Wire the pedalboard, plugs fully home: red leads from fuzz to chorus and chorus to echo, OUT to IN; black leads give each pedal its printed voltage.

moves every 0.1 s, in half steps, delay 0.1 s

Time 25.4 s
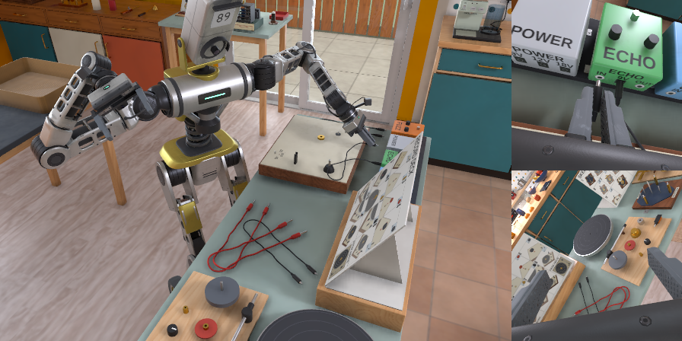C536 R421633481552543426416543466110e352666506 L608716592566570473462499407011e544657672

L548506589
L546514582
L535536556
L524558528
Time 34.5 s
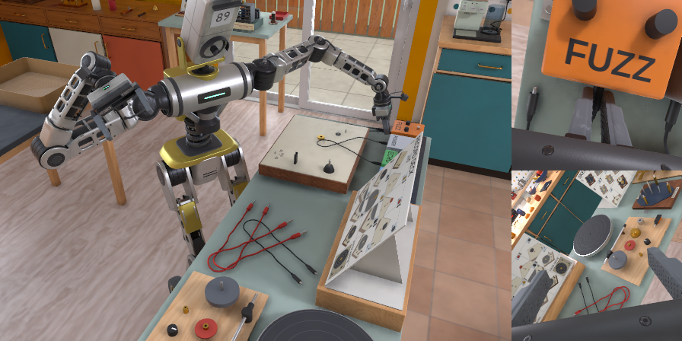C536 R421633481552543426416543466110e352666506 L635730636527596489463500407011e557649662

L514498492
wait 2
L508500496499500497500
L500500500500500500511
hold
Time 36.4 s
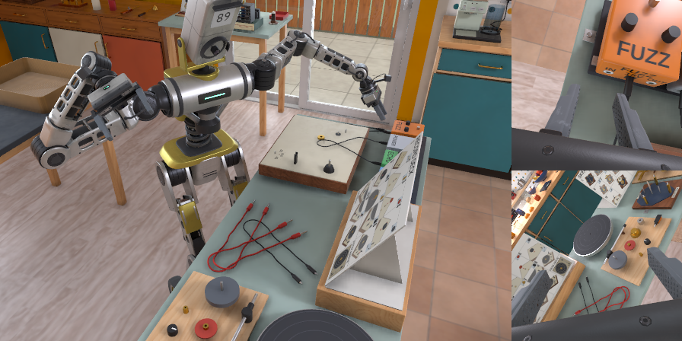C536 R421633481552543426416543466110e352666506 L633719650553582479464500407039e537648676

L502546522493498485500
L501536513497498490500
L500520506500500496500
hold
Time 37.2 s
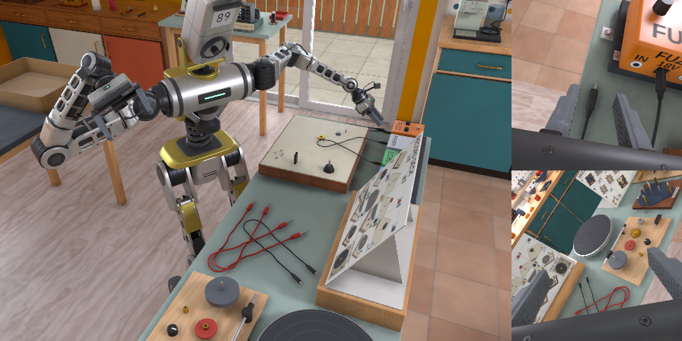C536 R421633481552543426416543466110e352666506 L633729658566571476466500406038e532660678

L509530499500508500500
L507530498500506500500
L504524500
L500518500
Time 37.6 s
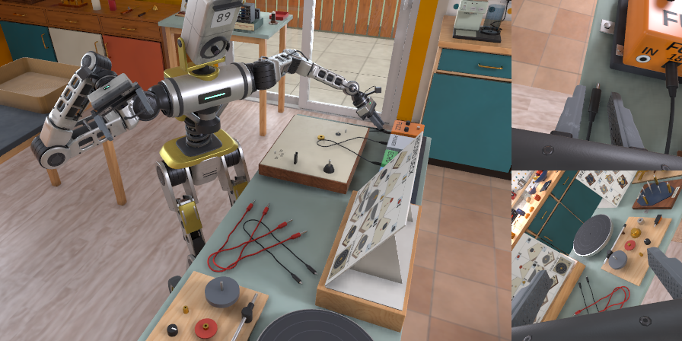C536 R421633481552543426416543466110e352666506 L635735657565570472461500408026e533668677

hold
hold
hold
L500500500500500500473
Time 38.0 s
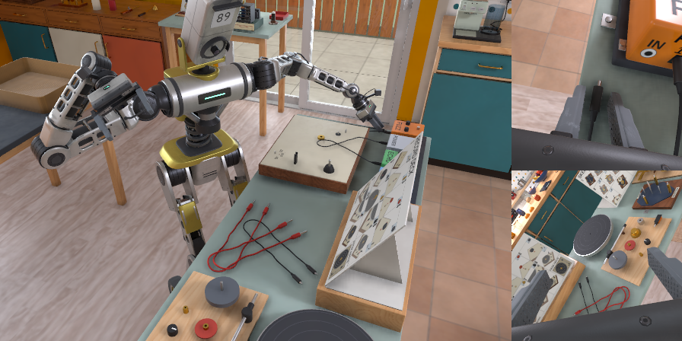C536 R421633481552543426416543466110e352666506 L635737657565571472460500408026e533669676

hold
hold
hold
hold
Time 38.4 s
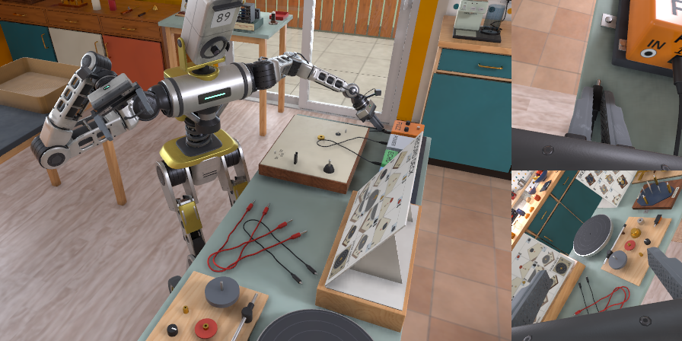C536 R421633481552543426416543466110e352666506 L635737657565570472460500408011e533669676

hold
L500478500e499492504
L499454497e490474509
L487440484
L473436469
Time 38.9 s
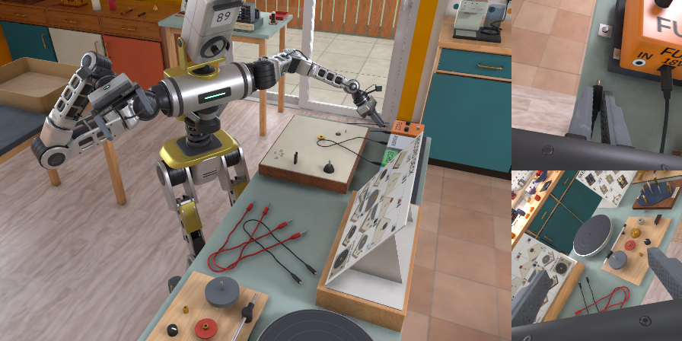C536 R421633481552543426416543466110e352666506 L635731657565571472460500408011e532667677

L461442451500498500500
L451452437e493398502
L453466431e500414494
L457478433499498502500e495458496
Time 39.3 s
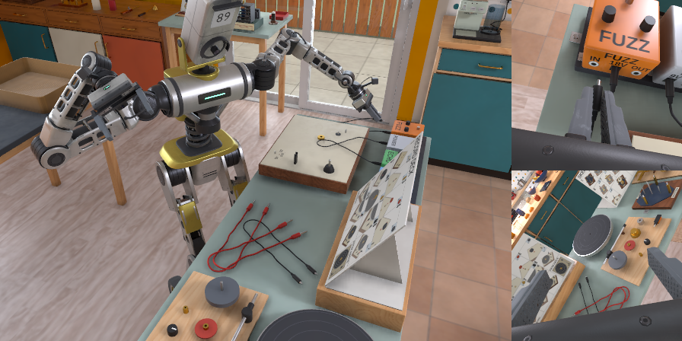C536 R421633481552543426416542466110e352666506 L626719645565571473461501408011e530647679

L464488426e487514506
L472494415e489550511
L480496407e507562503
L483498404
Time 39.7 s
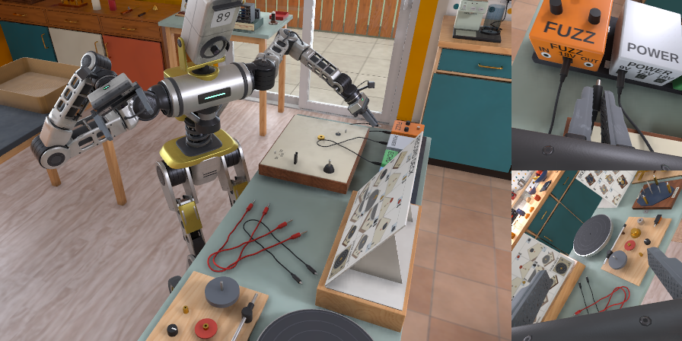C536 R421632481552543426416543466110e352666506 L618716627565571473462500407011e528647680

L482504406
L484510406
L490526424
L499550452
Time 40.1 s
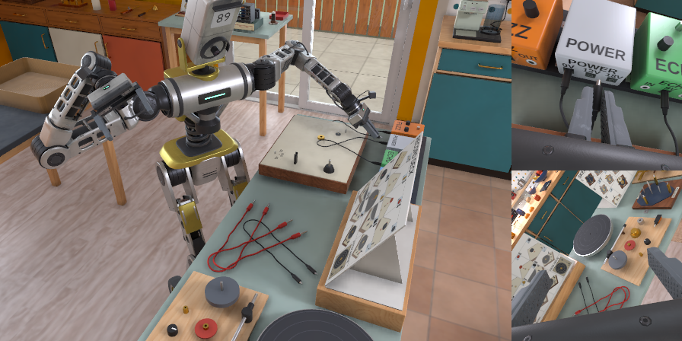C536 R421633481552543426416543466110e352666506 L615717609565571473462500407011e536658677

L504556478
L505544491
L503528499
L500512500
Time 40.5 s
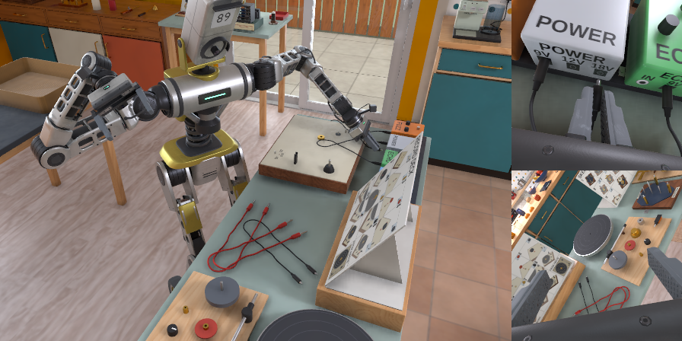C536 R421633481552543426416543466110e352666506 L616728602565571473462500407011e543662673

hold
hold
L503500499
L505502498
L508502496
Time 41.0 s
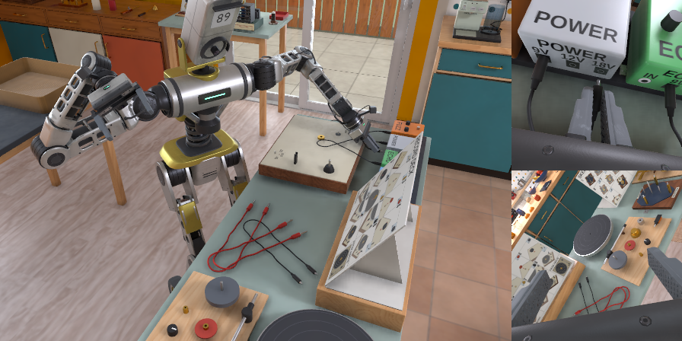C536 R421633481552543426416543466110e352666506 L616729602565571473462500407011e543663672

L510500497
L510500495
L510500495
L510500495
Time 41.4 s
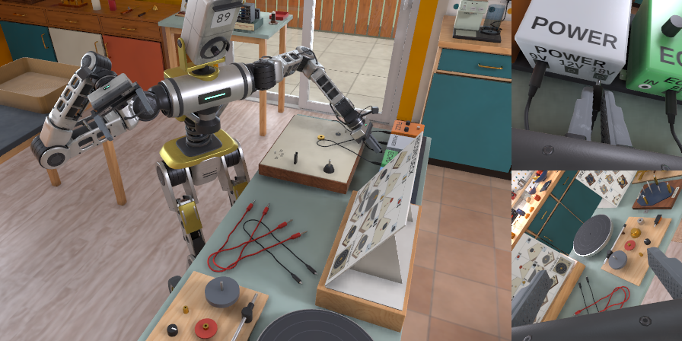C536 R421633481552543426416543466110e352666506 L618729601565571473462500407011e545662671

L510500495
L513500494
L515500495499500497500
L517500494
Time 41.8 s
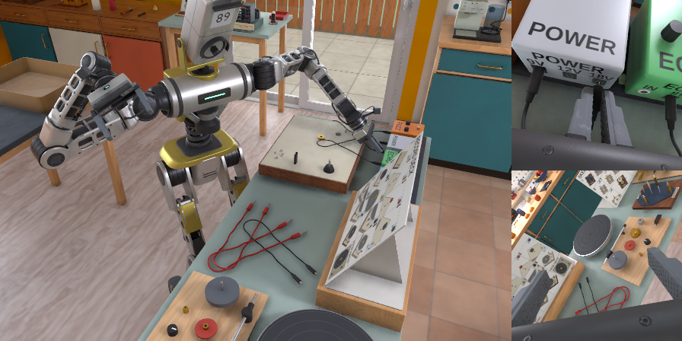C536 R421633481552543426416543466110e352666506 L620729600565571473462500407011e547662670

L518500492
L517500494
L513500494
hold
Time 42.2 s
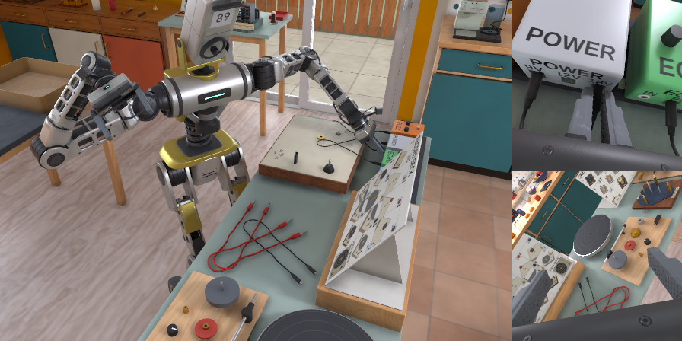C536 R421633481552543426416543466110e352666506 L621729600565571473462500407011e548662669

hold
L507500498
L502500501500500500511
L500500500
hold
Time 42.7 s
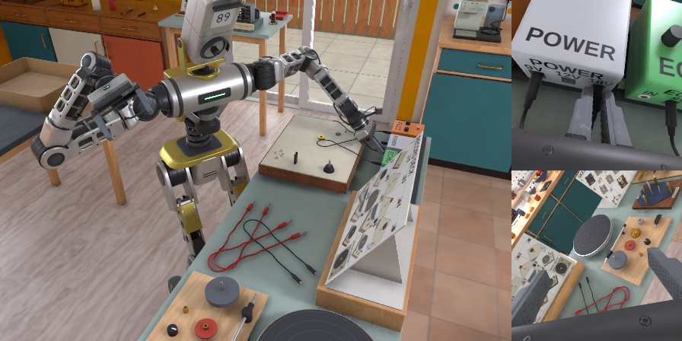C536 R421633481552543426416543466110e352666506 L621729600565571473462500407019e548662669

hold
L497496501
L492476504
L483456500500498500500
